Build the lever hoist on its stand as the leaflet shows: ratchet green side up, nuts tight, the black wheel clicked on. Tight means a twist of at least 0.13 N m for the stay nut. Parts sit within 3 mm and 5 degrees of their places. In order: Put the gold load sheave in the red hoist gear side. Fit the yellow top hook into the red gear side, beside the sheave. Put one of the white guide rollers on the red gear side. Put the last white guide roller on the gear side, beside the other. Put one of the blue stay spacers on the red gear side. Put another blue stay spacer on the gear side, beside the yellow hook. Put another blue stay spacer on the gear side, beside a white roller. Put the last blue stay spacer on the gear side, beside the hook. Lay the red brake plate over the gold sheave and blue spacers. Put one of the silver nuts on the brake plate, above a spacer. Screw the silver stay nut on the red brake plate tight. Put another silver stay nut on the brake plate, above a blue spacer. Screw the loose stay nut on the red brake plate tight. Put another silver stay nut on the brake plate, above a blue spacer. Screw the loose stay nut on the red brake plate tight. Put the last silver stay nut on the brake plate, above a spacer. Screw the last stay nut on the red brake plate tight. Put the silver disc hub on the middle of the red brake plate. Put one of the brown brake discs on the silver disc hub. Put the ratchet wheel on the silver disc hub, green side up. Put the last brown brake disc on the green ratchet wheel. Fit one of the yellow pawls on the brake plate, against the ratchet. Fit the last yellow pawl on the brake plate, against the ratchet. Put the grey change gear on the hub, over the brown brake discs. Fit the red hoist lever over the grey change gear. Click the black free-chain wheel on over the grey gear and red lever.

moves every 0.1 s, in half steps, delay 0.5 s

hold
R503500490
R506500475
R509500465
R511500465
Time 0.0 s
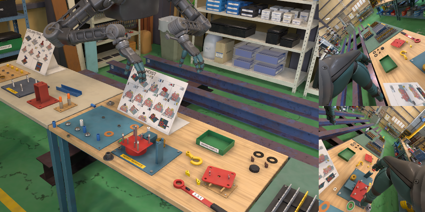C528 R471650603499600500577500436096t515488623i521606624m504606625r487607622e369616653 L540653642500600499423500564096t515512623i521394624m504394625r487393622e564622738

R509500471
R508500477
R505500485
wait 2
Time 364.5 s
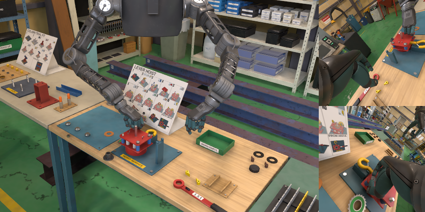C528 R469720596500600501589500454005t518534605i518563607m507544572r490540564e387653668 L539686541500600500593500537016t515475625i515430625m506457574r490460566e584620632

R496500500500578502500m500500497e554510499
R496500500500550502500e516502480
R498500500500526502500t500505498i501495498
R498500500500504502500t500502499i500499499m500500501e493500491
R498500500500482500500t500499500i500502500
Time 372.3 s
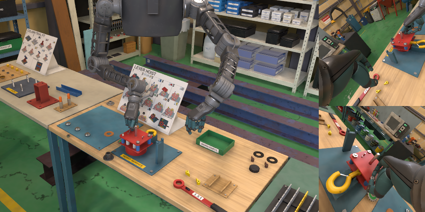C528 R469721596500600500475500403004t519534607i518562608m507545563r489543556e413668688 L538686541500600500593500537016t515475625i515430625m506457574r490460566e584620632

R496500500500454502500t500495501i499505500
R500500500500422500500t500496500
R498500498500398500500t500497499m500499504r500499504e384450443
R500500498500388498500t499498499i500500499m500498507r501498506
R498500498500392498500m499499508r501497507
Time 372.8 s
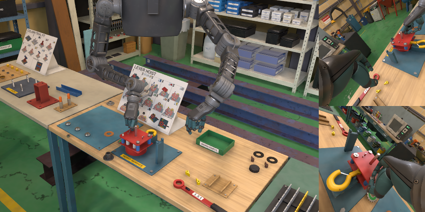C528 R468720596500600500481500402005t519534607i518563609m507545563r489543556e411667688 L538686541500600500593500537016t515475625i515430625m506457574r490460566e584620632

R498500500502400498500m499500506r500499505
R498500500502406498500m500501504r500500504
R500500496500410498500
R500500496500412498500
R502500498502408500500m500500501
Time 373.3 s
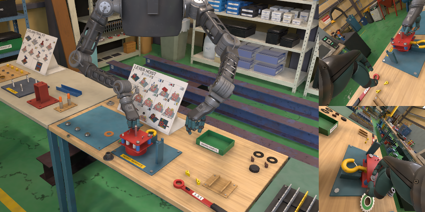C528 R468721596499600500553500415012t518528606i517567608m507543568r490541560e391658677 L538686541500600500593500537016t515475625i515430625m506457574r490460566e584621632

R502500500502404500500i500499500
R504498500502412498500t500505500i500499500r500500501
R504500500502442498500i500501500
R502500500500474500500i500501500
R500500500500492500500
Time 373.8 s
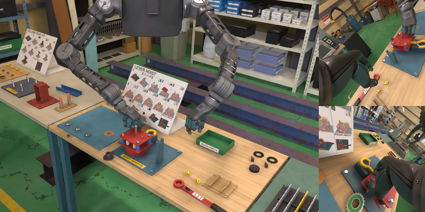C528 R468721595499600499597500478012t517528606i517567608m507544573r490540565e381643656 L538686541500600500593500537016t515475625i515430625m506457574r490460566e584621632

R498500502
R500500500
Rt500500499i500496499r500500499
Rt500498500i500498500r500500499
Rt500502500i501495500r500499500
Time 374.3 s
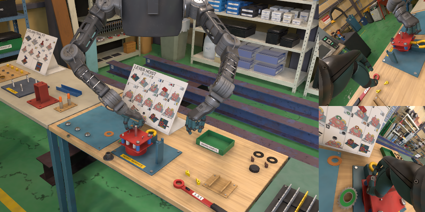C528 R469720595500600500596500528008t518533606i517567608m506544574r490540566e389642646 L538686541500600500593500537016t515475625i515430625m506457574r490460566e584621632

Rt500502501i500496501r500500501
R498500500i500495500
Rt500499499i500498499
Rt501506496i502492495m500500498r500500498
R498502500t502512493i503487492m500500497r500500497
Rt502514493i503484491m500500497r500500497
